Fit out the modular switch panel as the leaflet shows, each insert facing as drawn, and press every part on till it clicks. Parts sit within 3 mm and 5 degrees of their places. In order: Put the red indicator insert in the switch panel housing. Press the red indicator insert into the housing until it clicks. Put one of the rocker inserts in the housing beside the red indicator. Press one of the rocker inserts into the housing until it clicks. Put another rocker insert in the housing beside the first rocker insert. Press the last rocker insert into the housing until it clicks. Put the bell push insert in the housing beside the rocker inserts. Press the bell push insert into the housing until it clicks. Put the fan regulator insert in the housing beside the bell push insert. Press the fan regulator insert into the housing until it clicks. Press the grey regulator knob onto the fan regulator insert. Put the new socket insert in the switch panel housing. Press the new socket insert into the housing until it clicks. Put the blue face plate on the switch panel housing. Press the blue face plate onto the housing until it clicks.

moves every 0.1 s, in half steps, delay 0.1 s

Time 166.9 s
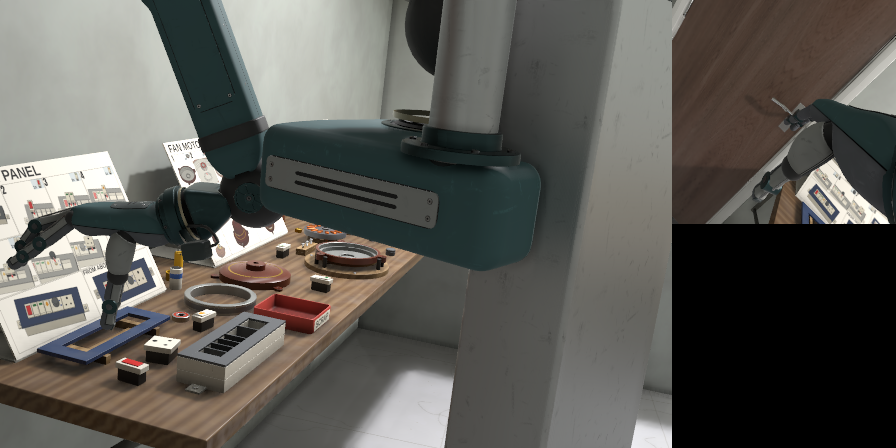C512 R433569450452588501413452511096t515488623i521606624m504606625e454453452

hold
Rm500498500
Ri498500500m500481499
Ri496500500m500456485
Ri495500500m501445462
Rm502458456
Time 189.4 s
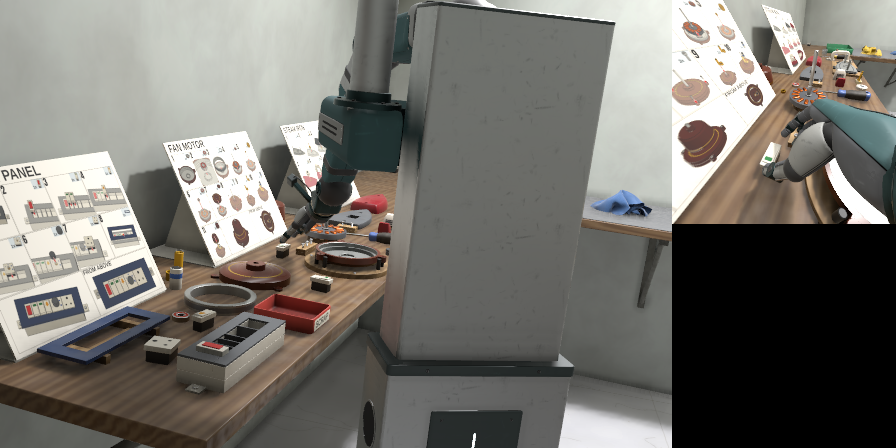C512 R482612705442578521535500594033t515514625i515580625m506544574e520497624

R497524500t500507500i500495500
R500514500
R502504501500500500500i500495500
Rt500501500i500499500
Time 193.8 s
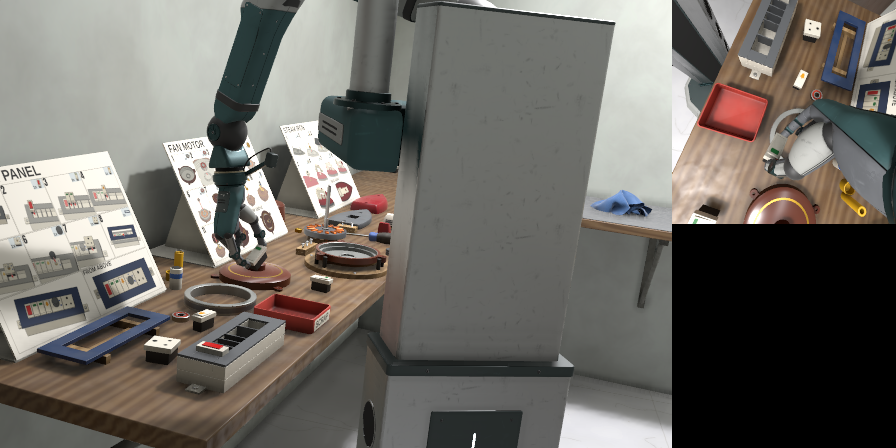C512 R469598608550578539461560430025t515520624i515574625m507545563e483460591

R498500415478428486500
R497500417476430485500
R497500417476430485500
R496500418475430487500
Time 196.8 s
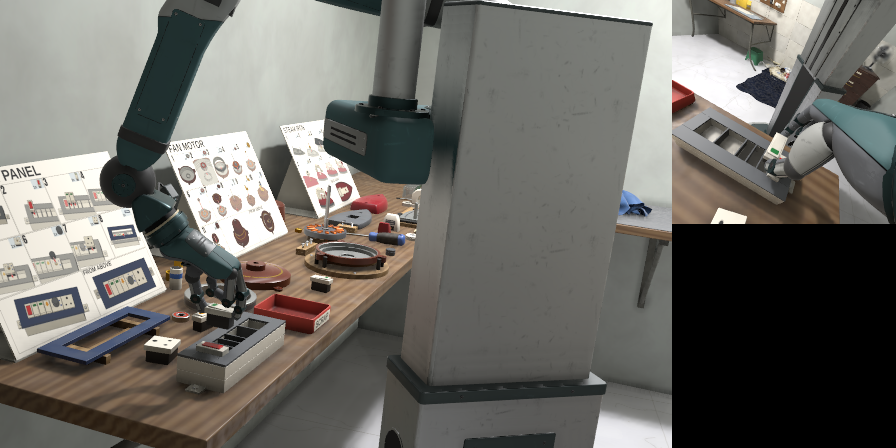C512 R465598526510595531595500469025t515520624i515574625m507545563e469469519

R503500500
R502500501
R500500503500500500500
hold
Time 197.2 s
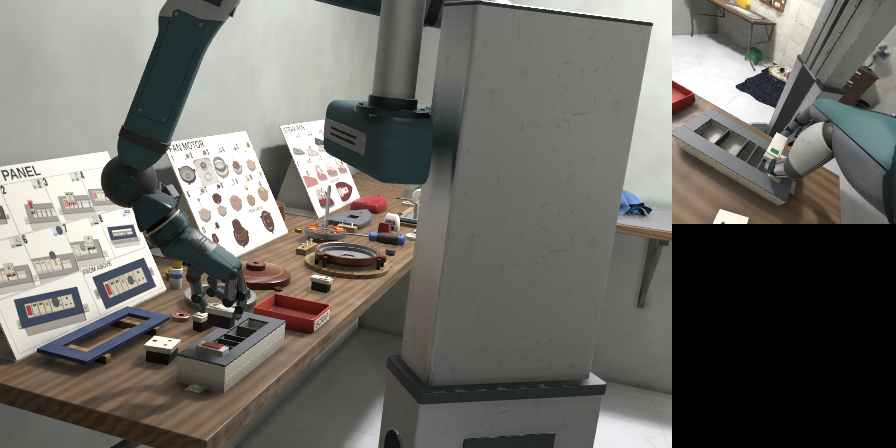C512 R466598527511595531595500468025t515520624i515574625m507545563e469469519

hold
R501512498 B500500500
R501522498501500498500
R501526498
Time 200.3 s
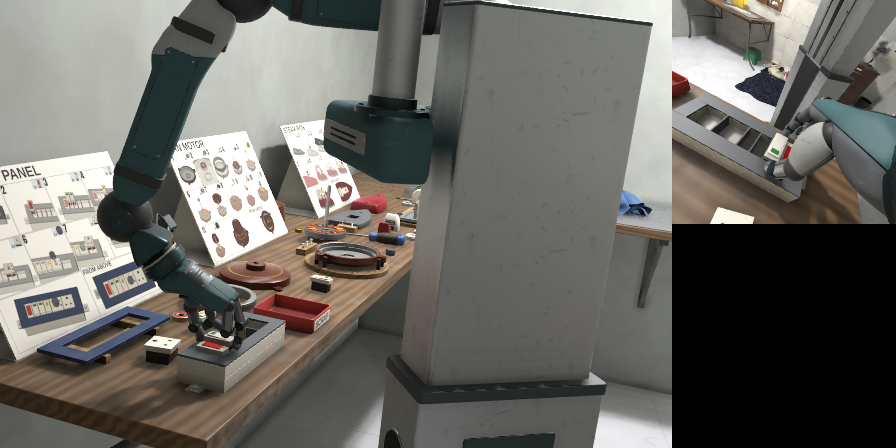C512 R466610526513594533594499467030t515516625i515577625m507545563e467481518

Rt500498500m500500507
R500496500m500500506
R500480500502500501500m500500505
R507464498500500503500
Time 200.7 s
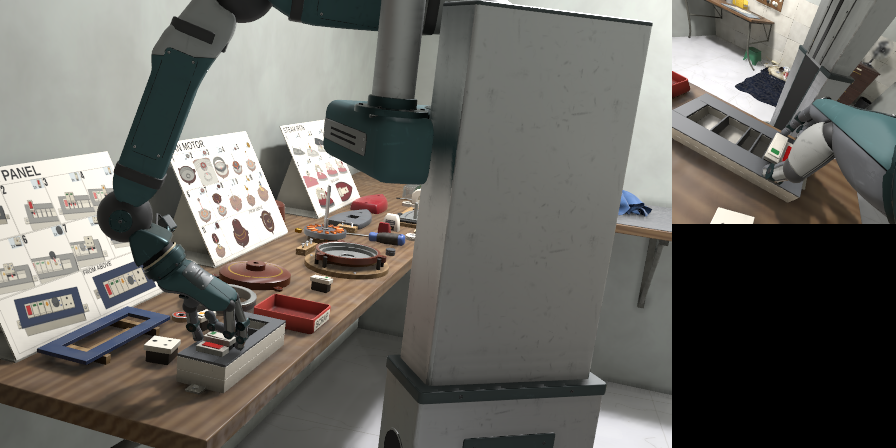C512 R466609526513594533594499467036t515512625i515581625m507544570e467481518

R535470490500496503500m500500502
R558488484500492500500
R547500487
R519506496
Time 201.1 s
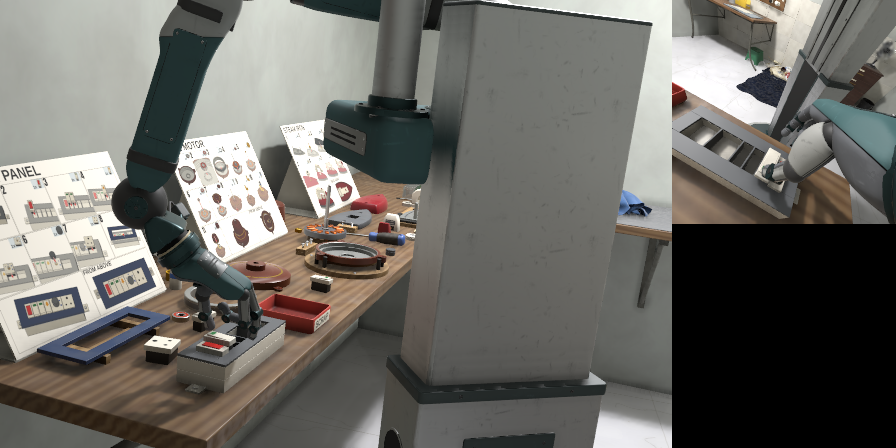C512 R472604524510594533595500470036t515512625i515581625m507544574e468473516

R502510501500500500500
R499512502
R500514500
R501516498
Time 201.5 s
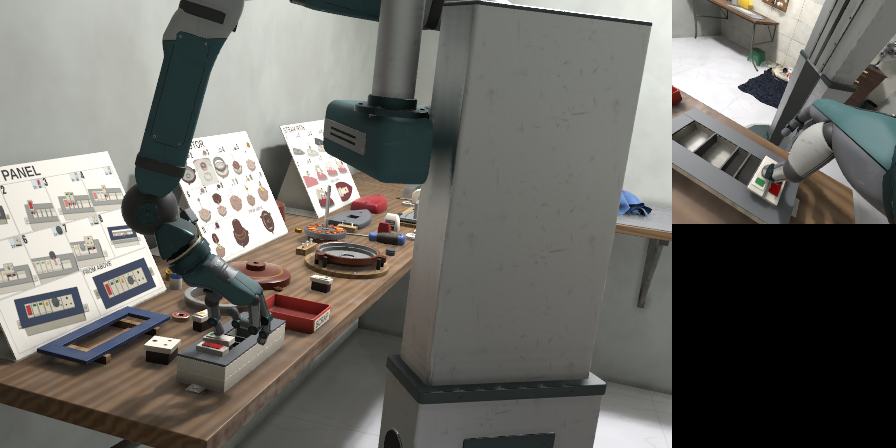C512 R474606524510594534596501470036t515512625i515581625m507544574e468474515

R500518500
R499520502t498502500
R500522503t496502500
R500520503498498496500t495502500
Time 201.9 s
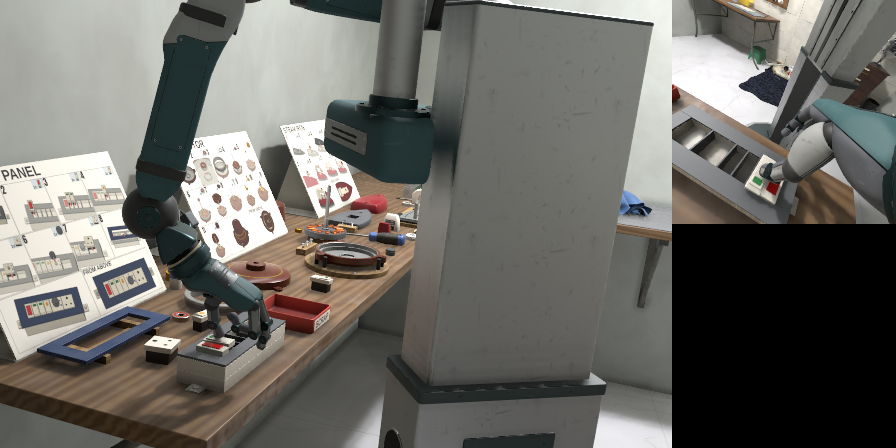C512 R474608523509594534596502471036t519511624i515581625m507544574e468475514

R500518503t493501500
Rt491502500
Rt489502500
Rt487503500
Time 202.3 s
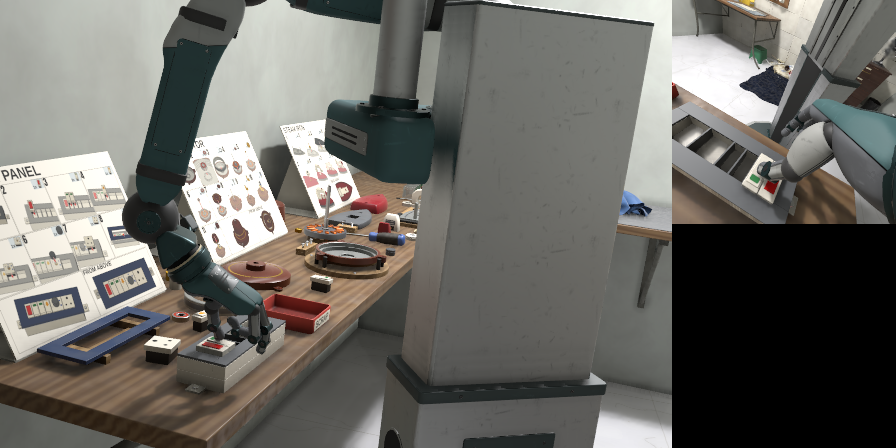C512 R474608522508593535596503471036t522511624i515581625m507544574e468476513

R499512510t485503500
R499500504497498495500t484503499
R499484504498498496500t483502499i500501500
R504472517500508503500t485502499
R510466537505522512500t497499500
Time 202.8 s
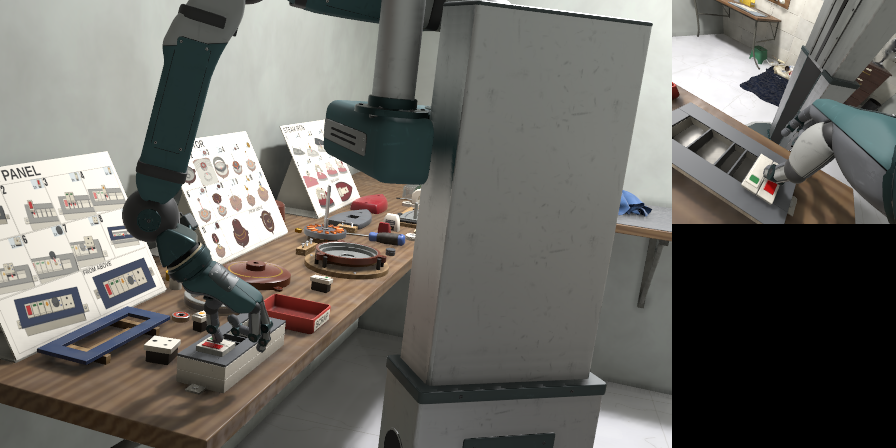C512 R474607522508594534596502472035t511513624i515582625m507544574e468474513

R517474564512540523500t507498501
R521484583515556531500t510498501
R523492590517564535500
R523496590519566537500
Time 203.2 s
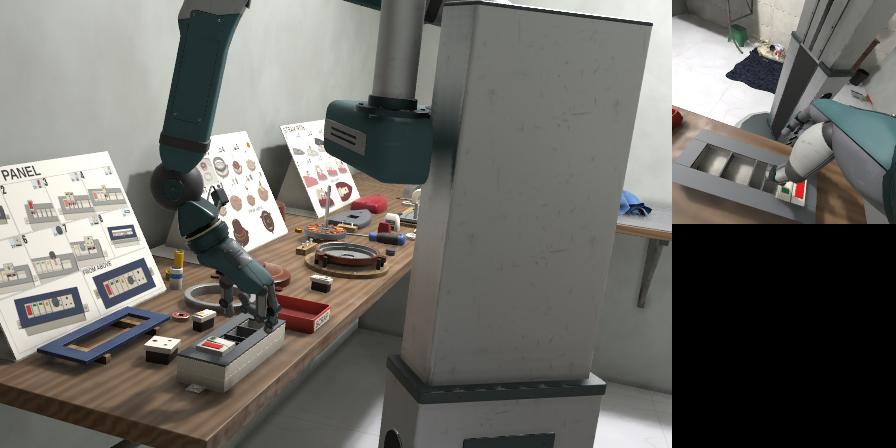C512 R477602534504592540584519448036t512512624i515582625m507544574e470464525

R523498590518568534500
R523500587518570534500
R522500586520570532500
R520500585520568532500
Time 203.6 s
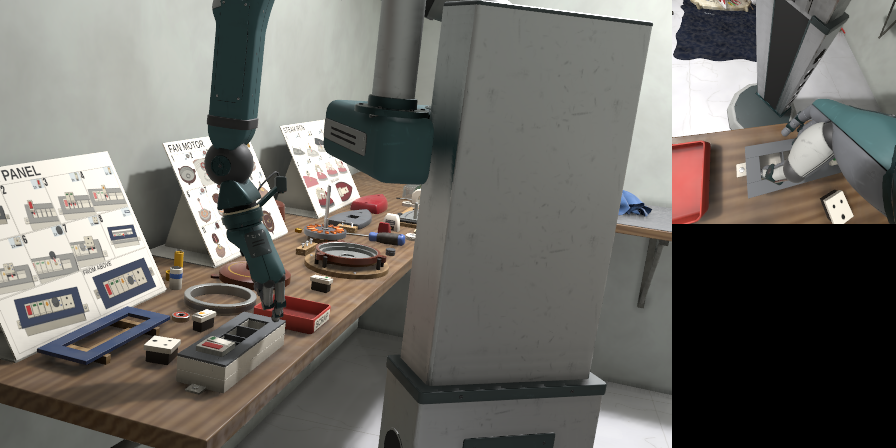C512 R482601554504586550542544421037t515511625i515582625m507544574e475457546

R519500586518568531500
R519500589518570531500
R519500592520570532500
R521500593520568532500
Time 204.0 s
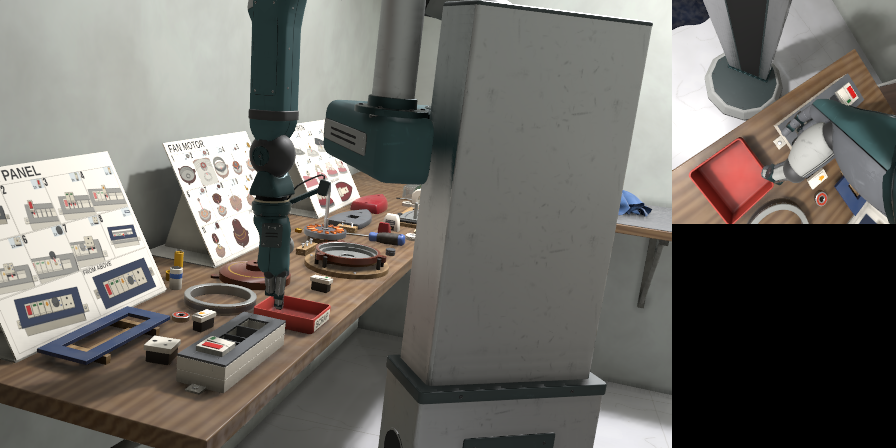C512 R487601573513581558489559420037t515511625i515582625m507544574e483454564

R521500596518568534500
R523500600520568535500
R524500602522566536500
R526500606522566536500
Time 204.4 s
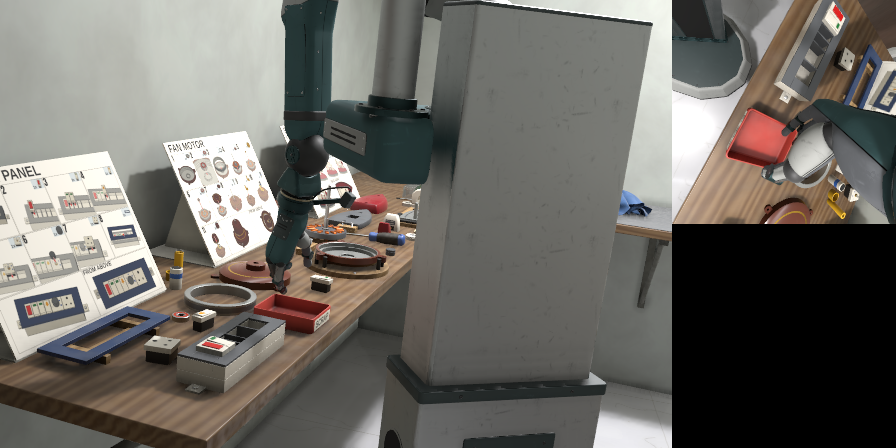C512 R492601593524577560440560447037t515511625i515582625m507544574e494454579

R526500608522564539500
R526500611523562541500
R527500614524560543500
R528502613525558545500
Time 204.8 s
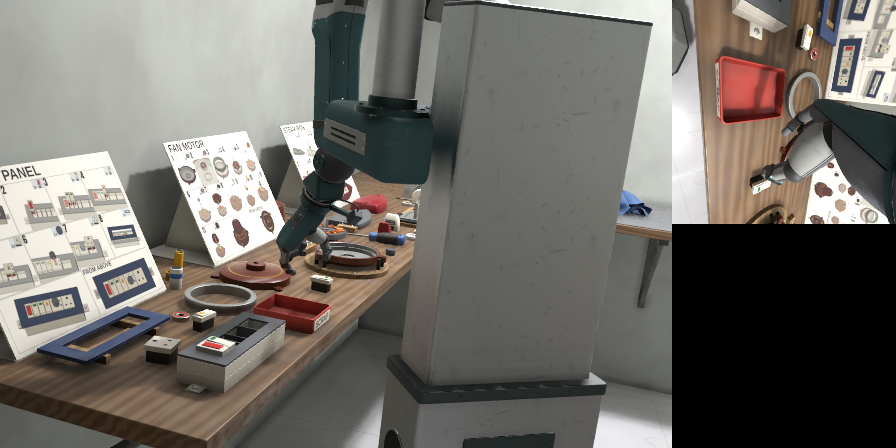C512 R497601615531575558410543492037t515511625i515582625m507544574e505459591

R528508613525554545500
R527514604524546543500
R521524578520534532500
R511530549513520522500
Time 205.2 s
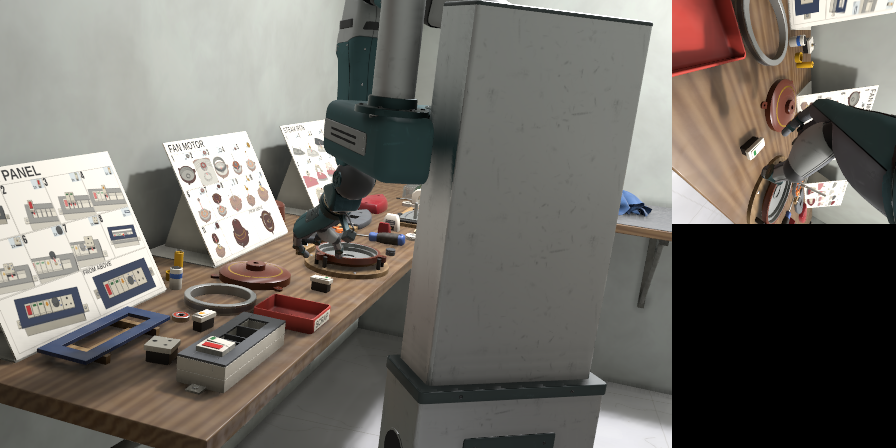C512 R503602637530576558406511533037t515511625i515582625m507544574e515468601

R505524522507508511500
hold
hold
R498500499
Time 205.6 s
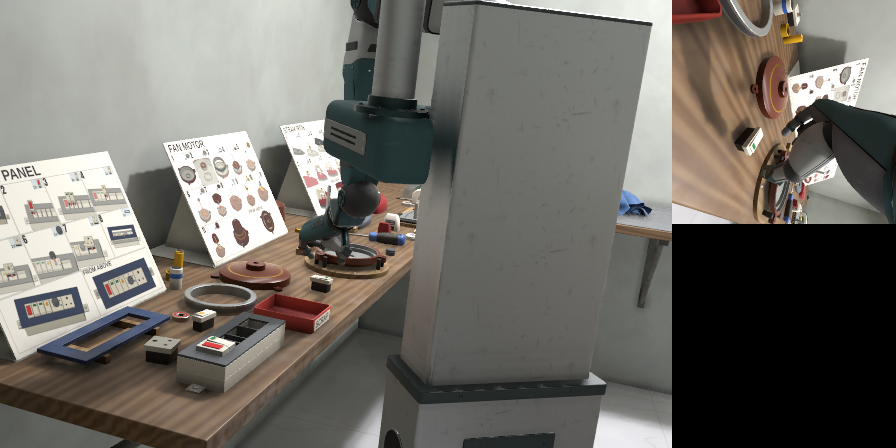C512 R505606644528575560410500543037t515511625i515582625m507544574e517476604

hold
hold
hold
R498500499
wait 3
R497518500497500500500
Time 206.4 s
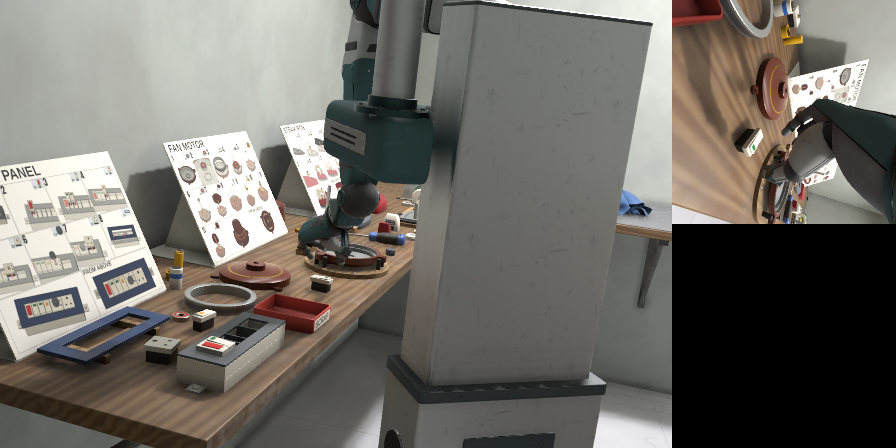C512 R504606644528575560409500542037t515511625i515582625m507544574e517476603

R495536503496502502500
R495540503
R497536500
R498530499
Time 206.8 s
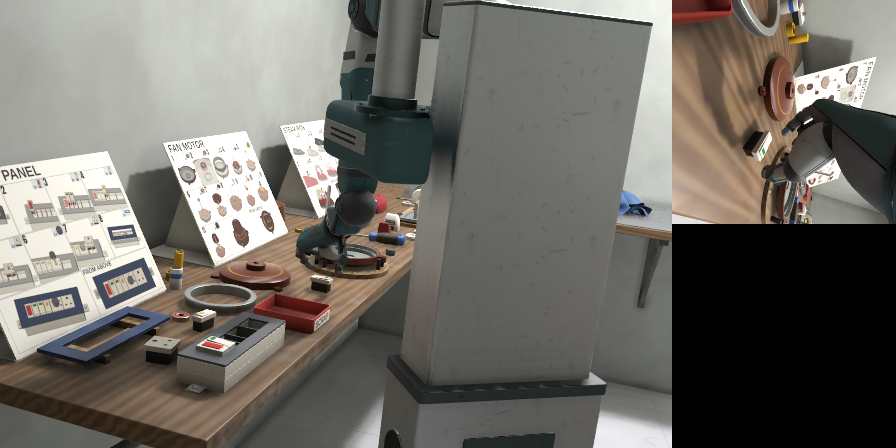C512 R504612644528576559410500543037t515511625i515582625m507544574e516481604

R500526500t500504500i500495500
hold
R500504500t500504500i500495500
R498500499t500504500i500495500
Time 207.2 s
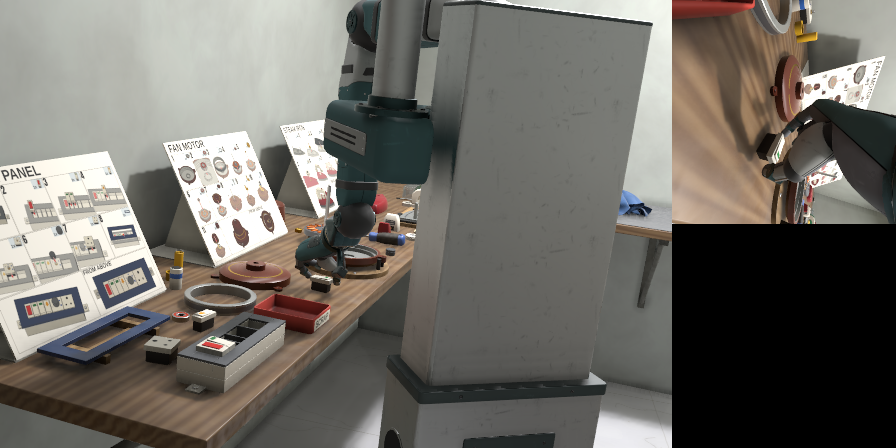C512 R504617644528576559410500543033t515514625i515579625m507544574e516486604

Rt500504500i500495500
Rt500504500i500495500
Rt500500499i500499500
Rt500502500i500499500m500500499
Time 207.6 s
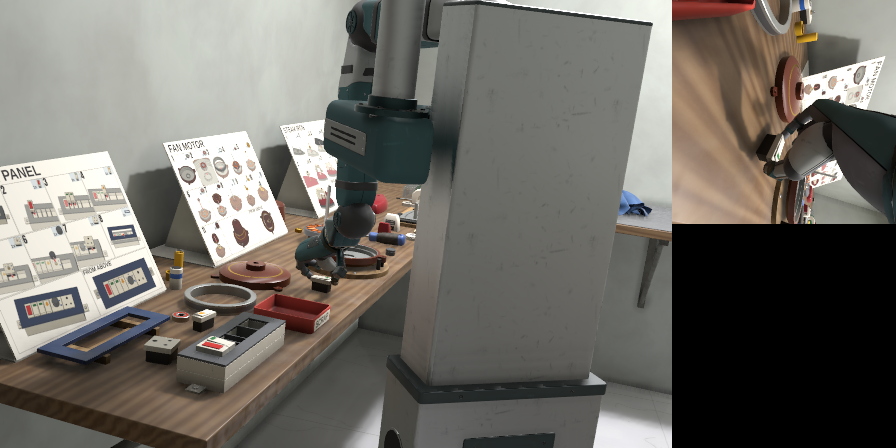C512 R503617644527576559410500543027t515517625i515574625m507544574e516486604

Rm500500498
R502500501493504502500t500503500i500498500
R500502503488510505500i500497500m500500498
R500500503481516510500
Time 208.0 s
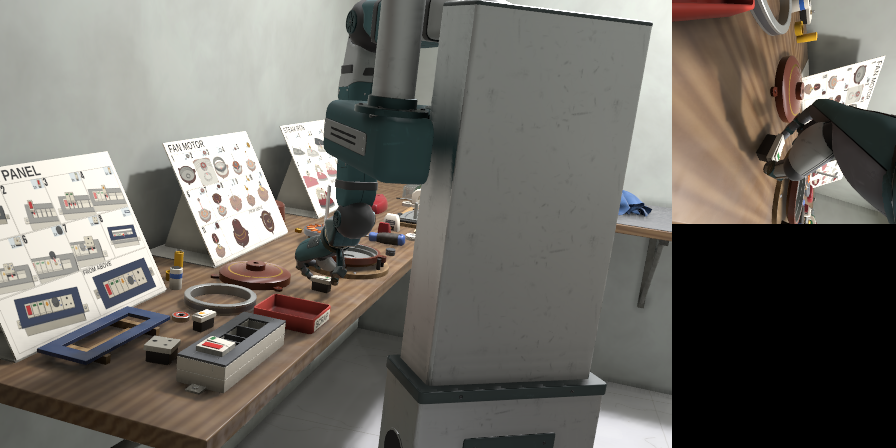C512 R504617644528577557410500544027t515517625i515575626m507544572e516486604

R500498506478520513500
R500498506474524515500
R500498506476528516500
R502498507476530519500
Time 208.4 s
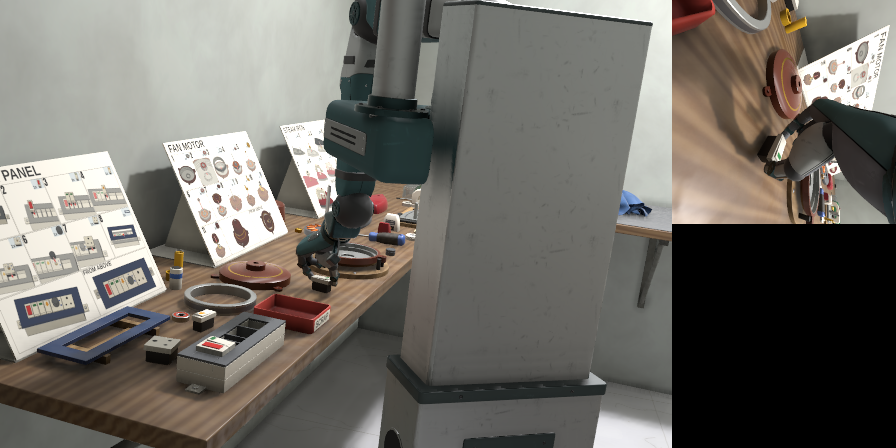C512 R504617644527587541417500556027t514517625i515574626m507544571e517482604

R502498507476532519500
R503498505478534520500
R502500504479536522500
R502500504482538524500
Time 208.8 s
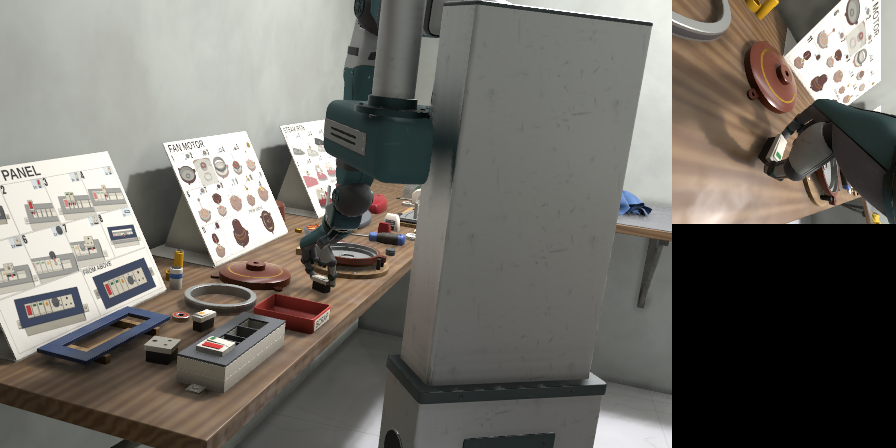C512 R504617645521596520432500573027t515517625i515574626m507544571e519479605

R503500505485540524500
R506500505485540524500
R506500502487542525500
R506500502490542528500
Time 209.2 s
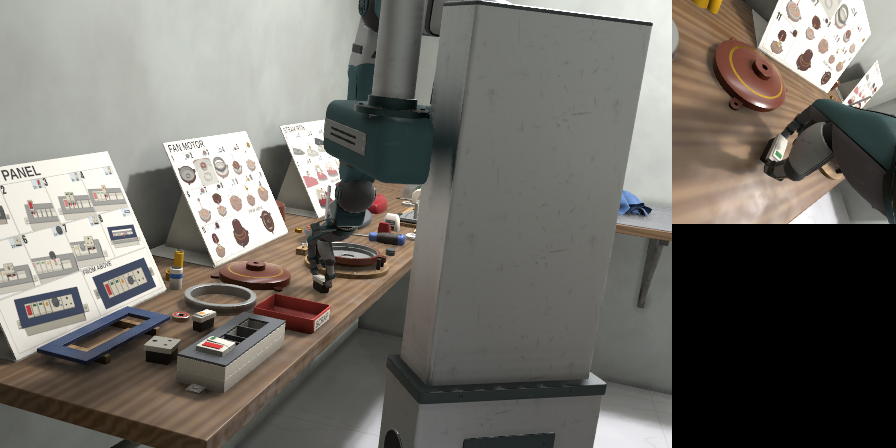C512 R504618645507600504455500589027t515517625i515574626m507544571e521478606

R507502501491542529500
R507502501494542529500
R506502500494540529500
R506502500497538529500
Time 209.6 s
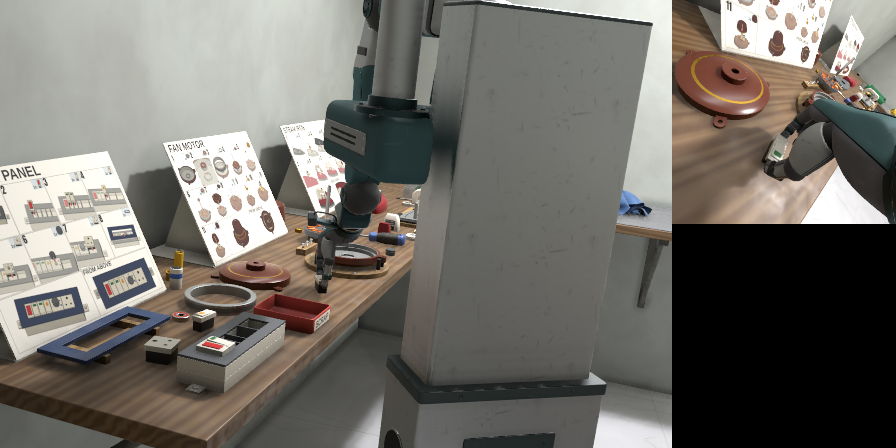C512 R504618645487599498484500599027t515517625i515574626m507544571e523479606

R507502498500536528500
R505502497504534529500
R505504497504530529500
R505504497503524524500
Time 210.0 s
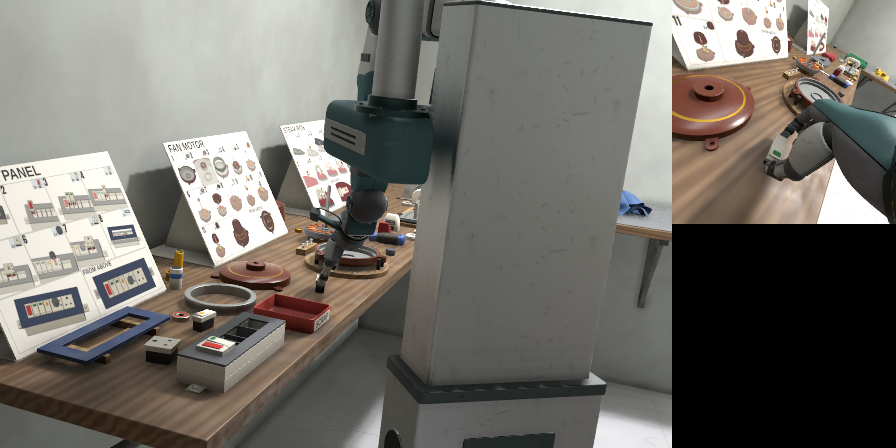C512 R504618645466594504511500599027t515517625i515574626m507544571e525482607

R504502498503516515500
R503502500502508510500
hold
R500500500
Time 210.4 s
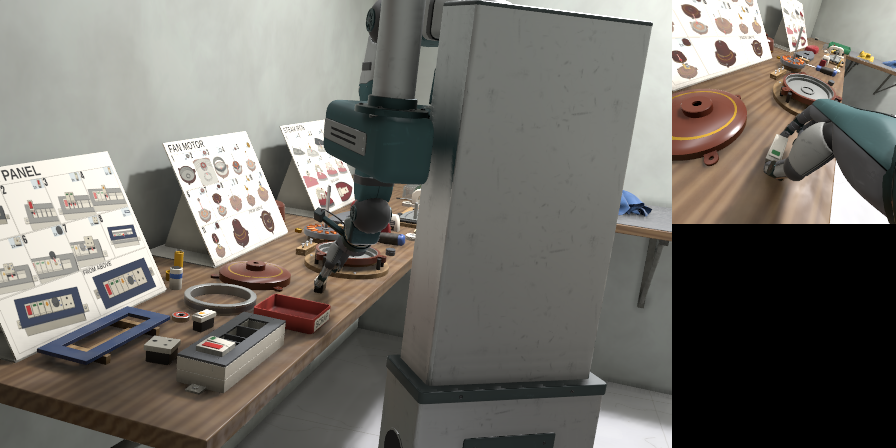C512 R505618645456589511523500597027t515517625i515574626m507544571e525485608

R500500500500500500500
R500496500t500505499i500496499
R498472499498498499500t501509499i501491498m500500499
R497444495500494494500t501513498i501487497m500500497
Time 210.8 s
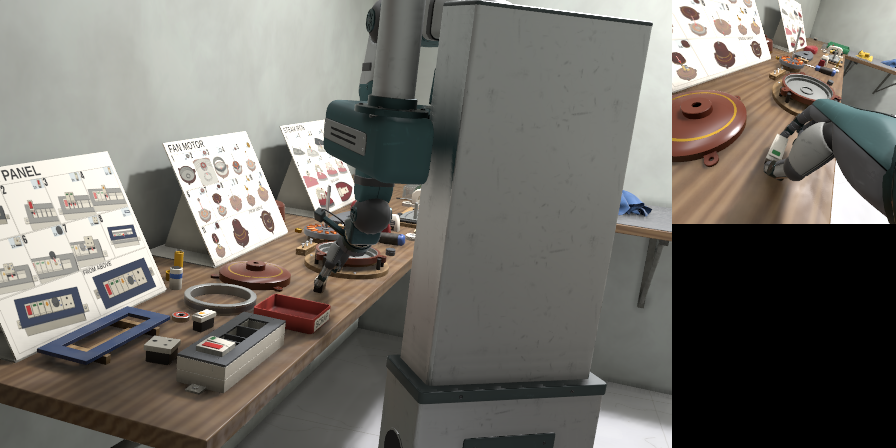C512 R505617645455589511524500597026t515517624i515574626m507544571e525485608

R491422477496480483500t501514498i502486497
R481418458492464469500m500500497
R472432443489450460500t501514498m500500497
R469456435489440457500m500500497
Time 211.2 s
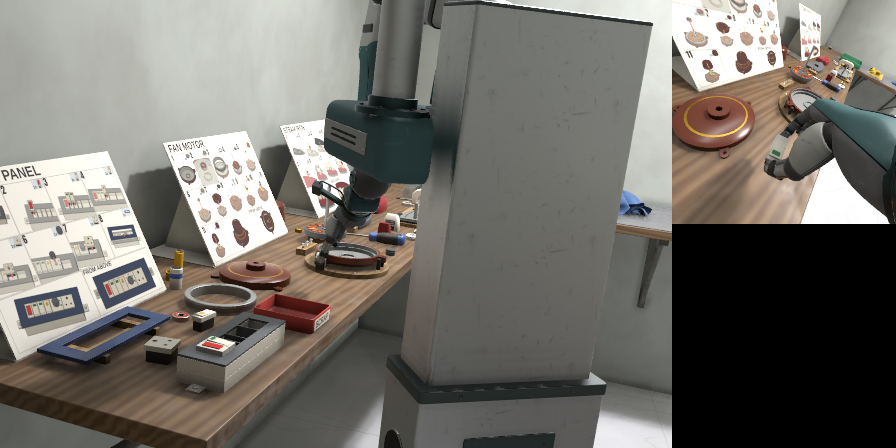C512 R503602639468595501506501600025t515518624i515573625m507544568e524468604

R469476432486436457500m500500497
R467488430488434458500
R466496432488432461500m500501498
R467500430488430464500
